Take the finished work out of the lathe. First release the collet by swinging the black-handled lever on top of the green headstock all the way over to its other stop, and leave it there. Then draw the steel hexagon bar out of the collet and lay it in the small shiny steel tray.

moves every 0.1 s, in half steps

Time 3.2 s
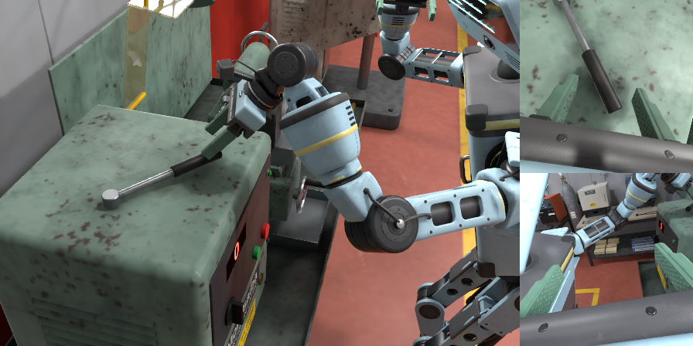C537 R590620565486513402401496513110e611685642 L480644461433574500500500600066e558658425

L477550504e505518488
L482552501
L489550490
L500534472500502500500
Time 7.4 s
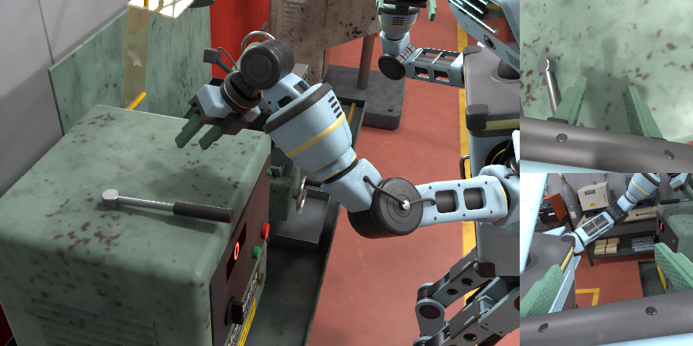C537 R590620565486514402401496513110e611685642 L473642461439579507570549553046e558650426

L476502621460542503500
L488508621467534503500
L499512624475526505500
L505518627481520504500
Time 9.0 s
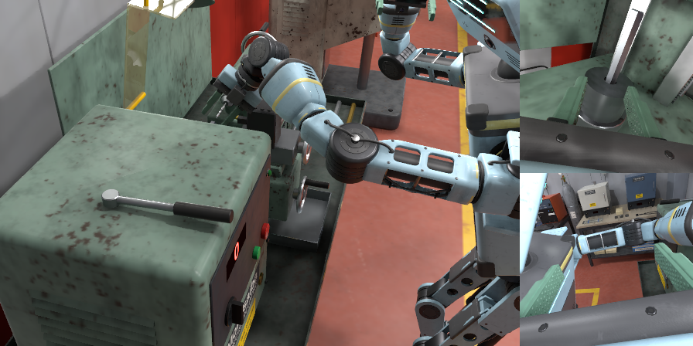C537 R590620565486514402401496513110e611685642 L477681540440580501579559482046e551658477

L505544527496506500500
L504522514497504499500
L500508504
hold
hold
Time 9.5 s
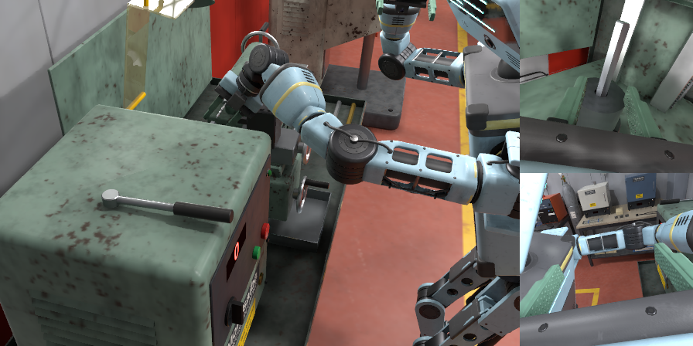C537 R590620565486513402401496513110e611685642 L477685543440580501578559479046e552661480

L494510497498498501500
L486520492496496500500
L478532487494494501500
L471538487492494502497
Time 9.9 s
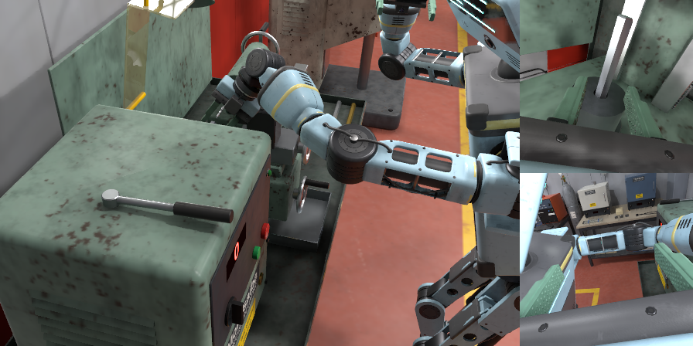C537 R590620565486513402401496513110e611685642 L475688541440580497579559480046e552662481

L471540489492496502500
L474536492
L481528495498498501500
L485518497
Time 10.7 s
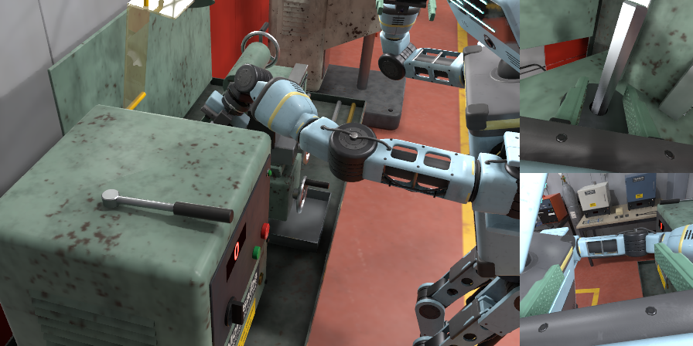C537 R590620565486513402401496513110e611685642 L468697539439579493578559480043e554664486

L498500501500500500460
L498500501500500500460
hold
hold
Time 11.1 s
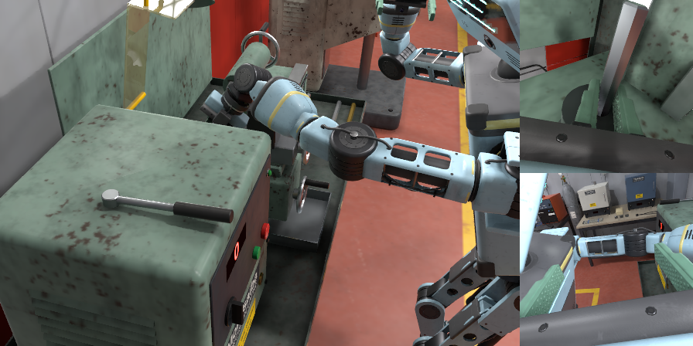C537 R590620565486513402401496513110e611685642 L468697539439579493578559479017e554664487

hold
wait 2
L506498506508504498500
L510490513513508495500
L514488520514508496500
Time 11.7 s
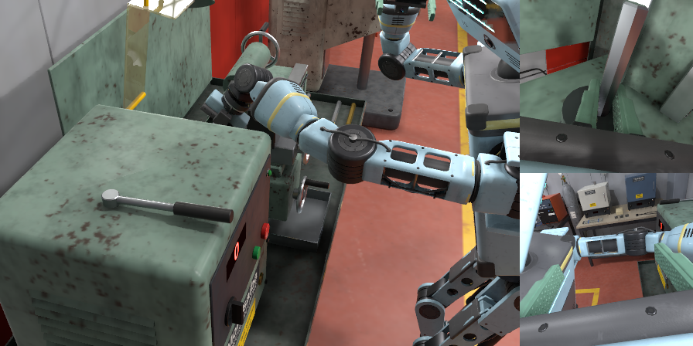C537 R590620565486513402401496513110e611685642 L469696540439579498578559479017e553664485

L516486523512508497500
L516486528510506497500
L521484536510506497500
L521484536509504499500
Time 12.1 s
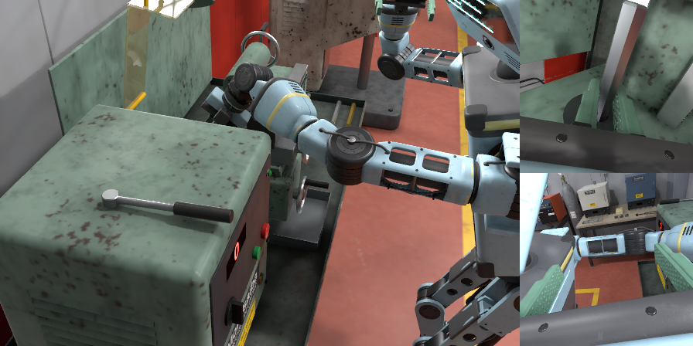C537 R589620564486514402401496513110e611685642 L470696544441581503578558479017e553664484

L519484533
L515486521504502500500
hold
hold
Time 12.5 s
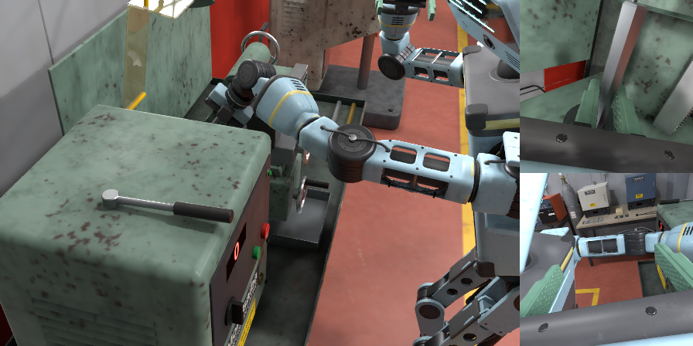C537 R590620565486513402401496513110e611685642 L471695548441581507578559479017e553664485

L511490510
L513490522
L519488535
L520484537500498500500
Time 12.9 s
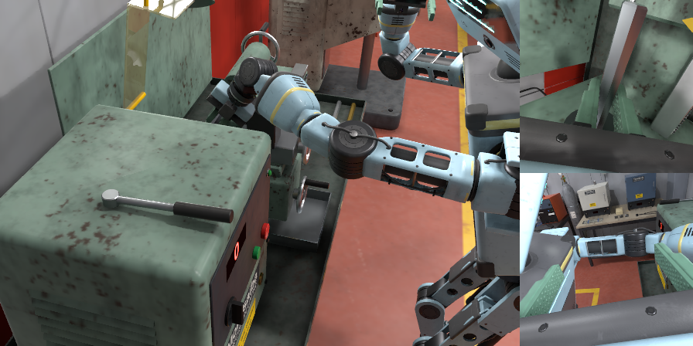C537 R590620565486514402401496513110e611685642 L473694551441581508578559479017e555663489

L524468532
L528450520
L536436502
L545438485498500501500
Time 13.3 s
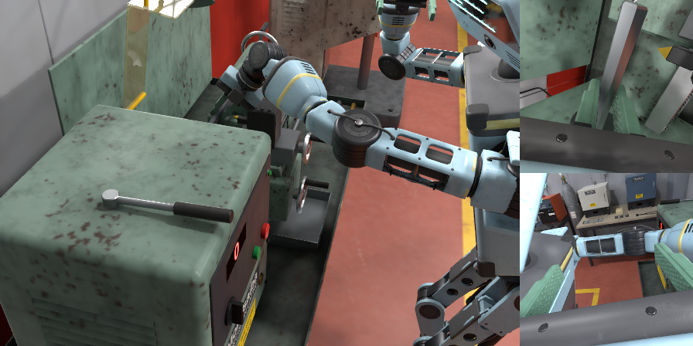C537 R590620565486513402401496513110e611685642 L478687556441581507578559480017e556659491

L552454467499500503500e478506434
L561472454499502503500
L571484444498502504500
L581488441
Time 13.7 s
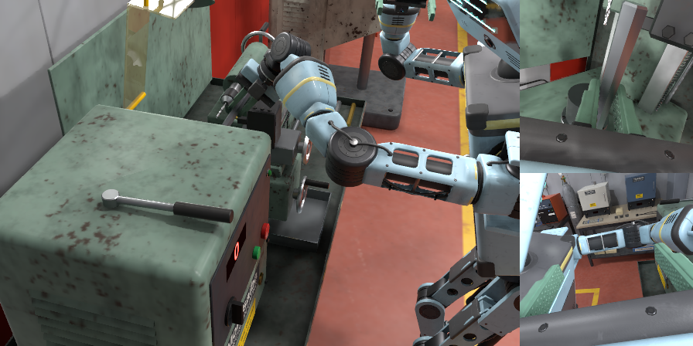C537 R590620565486513402401496513110e611685642 L490679549440579507577560479017e551661475

L591490446497500502500
L599492460495500503500e494486443
L608494474494500501500e499458454
L611494483495500499500e504438467
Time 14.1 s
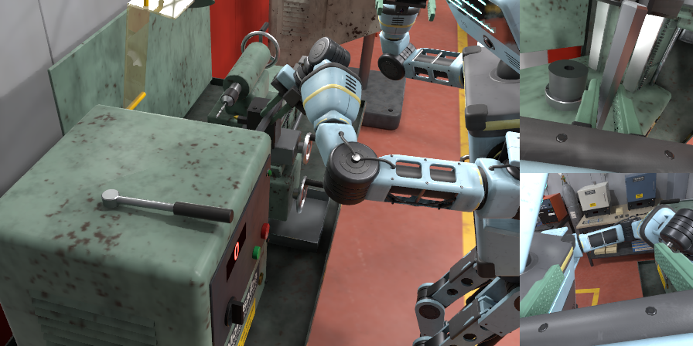C537 R590620565486513402401496513110e611685642 L512677539437578505575562476017e550659462

L614494489495500499500e509428481
L615496490495500499500e514422492
L610504493495500499500e517422502
L601516498496500498500e520424511
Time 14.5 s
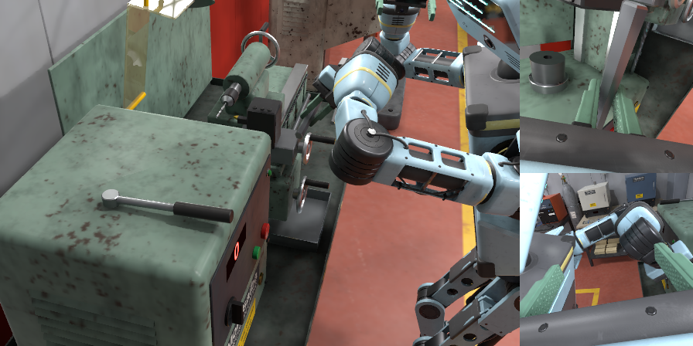C537 R590620565486513402401496513110e611685642 L536677536437578503575561474017e552643460

L585540506496500498500e520440526
L566566517e509478539
L552586525e497518550
L546596526499500498500e491544556
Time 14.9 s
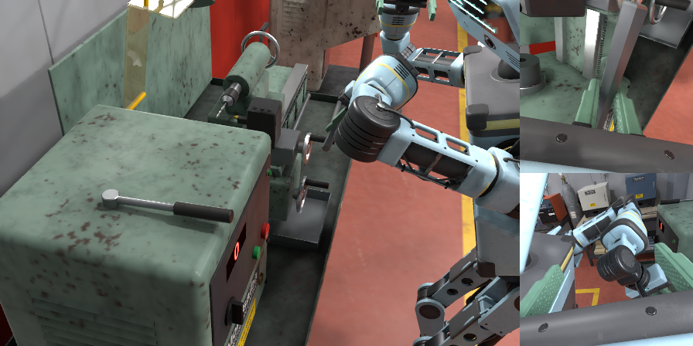C537 R590620565486513402401496513110e611685642 L551690539438578501575560473017e554638468

L544598527e493550560
L543594530e499550561
L545596529e502554562
L545598529e506556561
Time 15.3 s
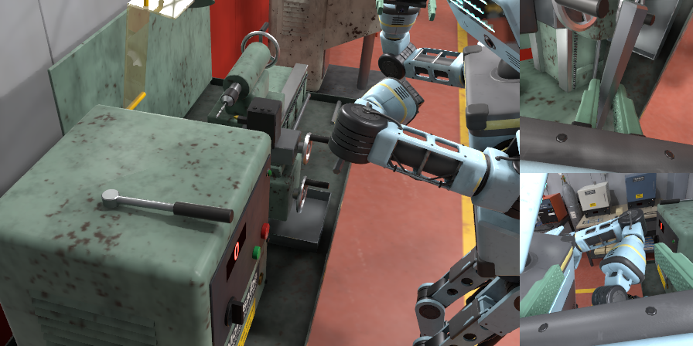C537 R590620565486514402401496513110e611685642 L560711546438578501575560473017e554649481

L542598528499500498500
L542594528
L544598527
L544598527
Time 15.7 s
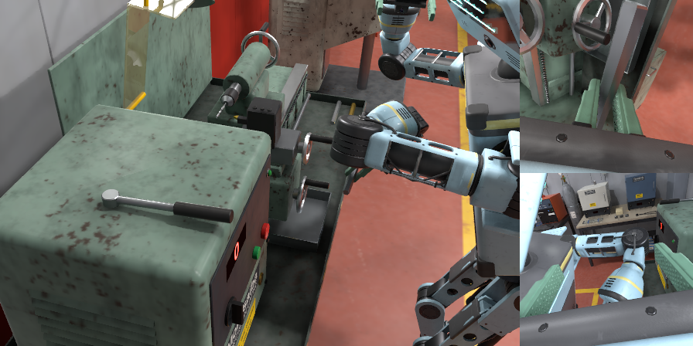C537 R590620565486514402401496513110e611685642 L569733552438579501576560473017e557663494

L536594530
L522588533
L493580539502498499500e521562525
L462570546e518554515
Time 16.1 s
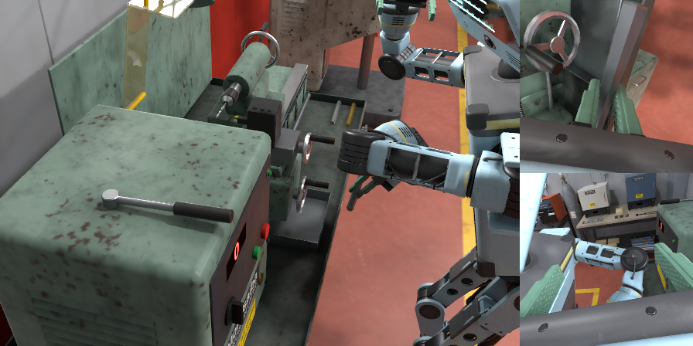C537 R590620565486514402401496513110e611685642 L573752559438579501576560473017e562677503

L439562550500498500500
L429556553500498500500
L435550548500498500500
L448536538503498501500
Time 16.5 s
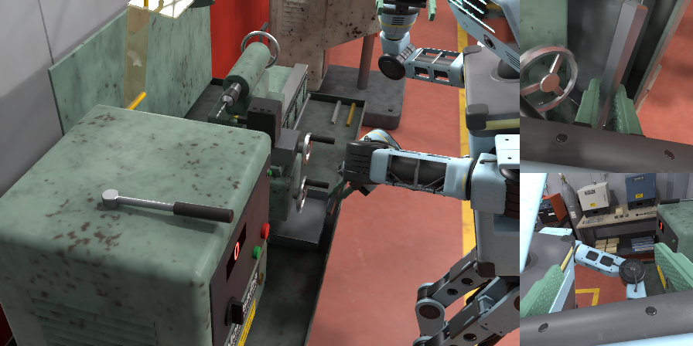C537 R590620565486514402401496513110e611685642 L560765570438579499576559474017e567685507

L466522525
L484508509500500500500
L497498502
hold
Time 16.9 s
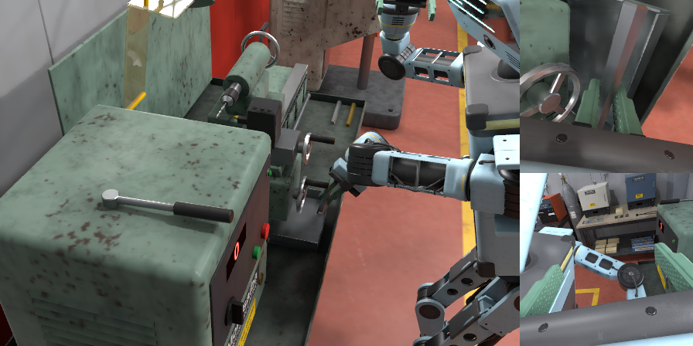C537 R590620565486514402401496513110e611685642 L555768573438579499576560475017e569687508

hold
L490512499
L479526496500498500500
L469538495501498497500e504536486
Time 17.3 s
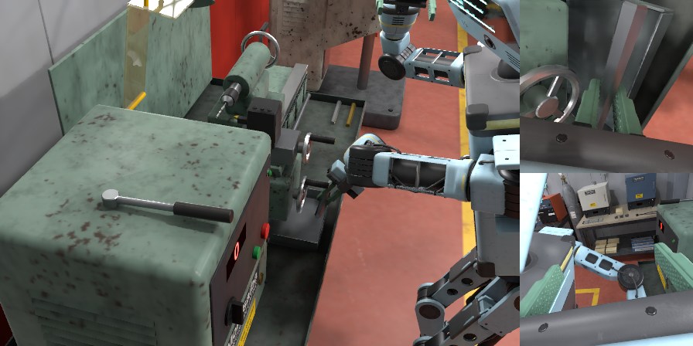C537 R590620565486513402401496513110e611685642 L553771573438579499577559475017e569689508

L465544495500500496500e507544484
L465546495
L470538497499500498500
L481530500
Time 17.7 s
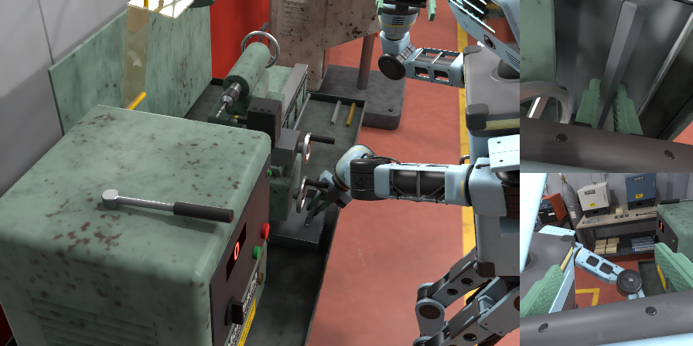C537 R590620565486514402401496513110e611685642 L547779572440580498578558475017e571697506

L491520501501500497500
L497514502
L497508499
hold
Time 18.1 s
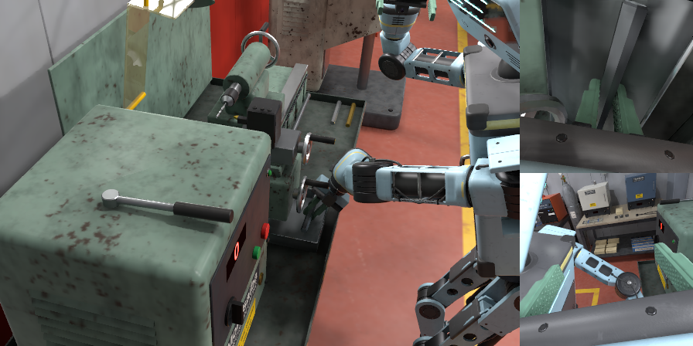C537 R590620565486514402401496513110e611685642 L545784572442581498579556475017e573699507

hold
L500504500
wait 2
L500502500
L500502500500500500510
L502496499500500500506
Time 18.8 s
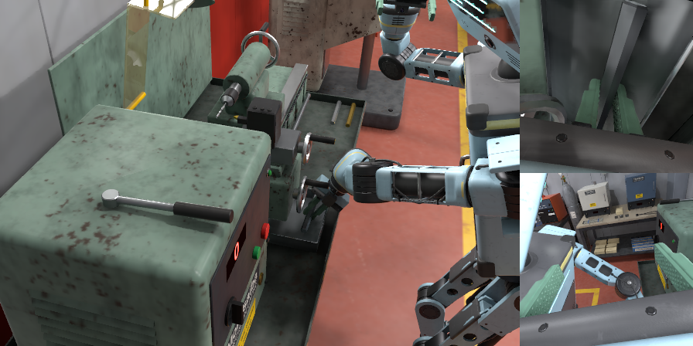C537 R590620565486513402401496513110e611685642 L545784572441581498579556475017e573699507

L506488499500500500509
L516478500499500503500
L524460502500500504500
L535448505500500504500
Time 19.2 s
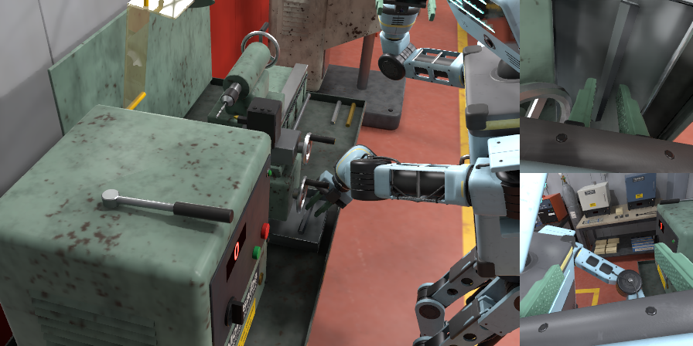C537 R590620565486513402401496513110e611685642 L548778572440580499578558475026e571696506

L544442504500500504508
L552438497501502502500
L557436487501502502507
L563438470
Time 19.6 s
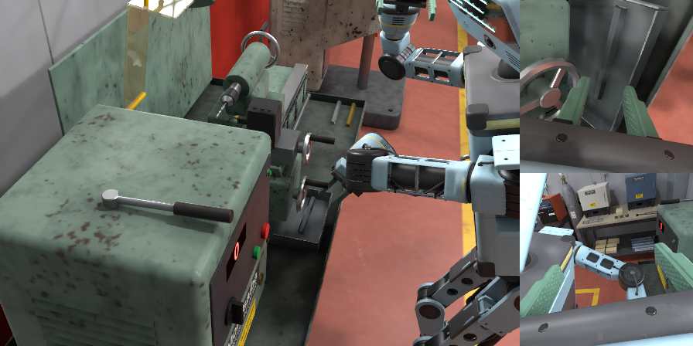C537 R590620565486513402401496513110e611685642 L558765571438579500576560475041e567689505

L568442458498502501504
L557452459497502499500
L543464467
L524482481
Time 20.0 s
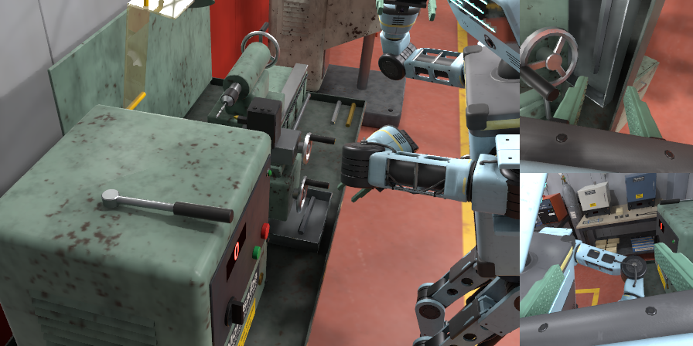C537 R590620565486513402401496513110e611685642 L571755564438579501576560474045e564684503

L506494494500500500500
hold
hold
hold
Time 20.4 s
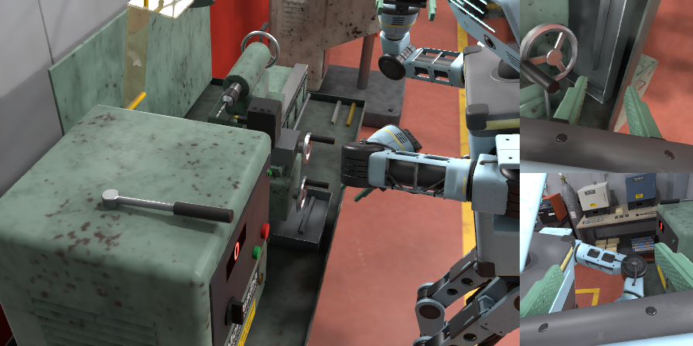C537 R590620565486513402401496513110e611685642 L571754563438579501576560474045e564683502

hold
hold
hold
hold
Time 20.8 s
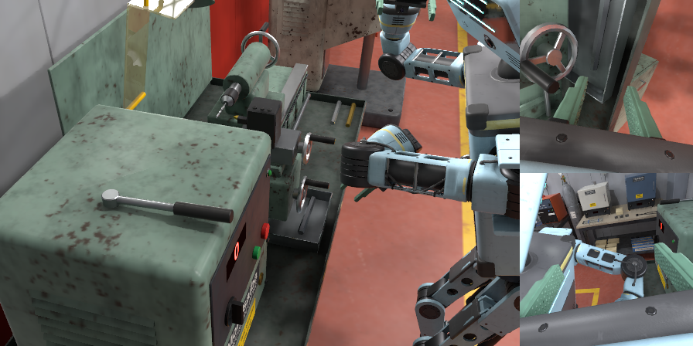C537 R590620565486513402401496513110e611685642 L572754563438579501576560474045e564683502

hold
hold
hold
hold
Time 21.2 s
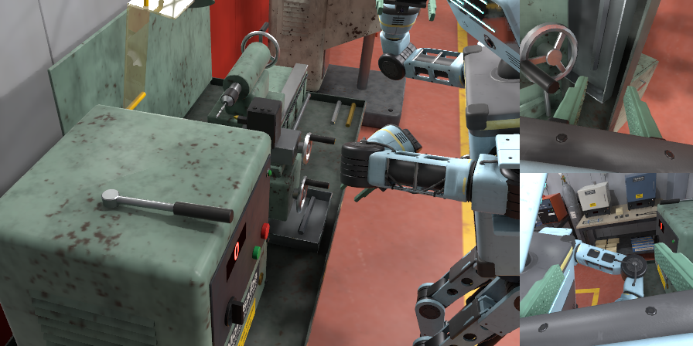C537 R590620565486513402401496513110e611685642 L572754563438579501576560474045e564683502

done
